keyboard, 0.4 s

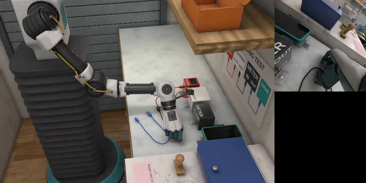R 146 910 791, 12 99 2, 11 0 -99, 11, tips 17 28 107, 18 65 108, 6 43 72, -10 41 64, -21 39 58. Base. Camera 907, -2 63 77, 100 4 0

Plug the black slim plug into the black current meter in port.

> r9 w2 z3 thumb 0 0 -1 index 0 -2 0 middle 1 0 1 ring 0 0 1 little 0 0 1
